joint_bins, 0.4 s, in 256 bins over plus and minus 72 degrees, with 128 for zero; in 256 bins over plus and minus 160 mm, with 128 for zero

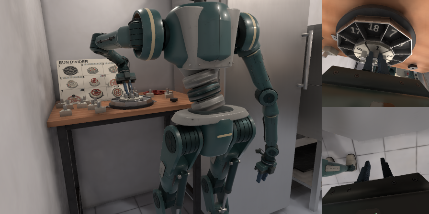R joints -8 28 -58 21 16 16 -137, 77 -428 442, 24 2 -97, 7 -100 0, 30. L joints 90 26 -110 61 -61 98 36, 478 195 942, -52 -4 -85, 7 -100 0, 15. Torso joints 441. Base. Camera -743 468 1131, 91 -35 -22, -36 -93 -4

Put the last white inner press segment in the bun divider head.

128 128 128 128 128 128 128 70 127 128 128 128 128 128 128 69 128 128 128 128
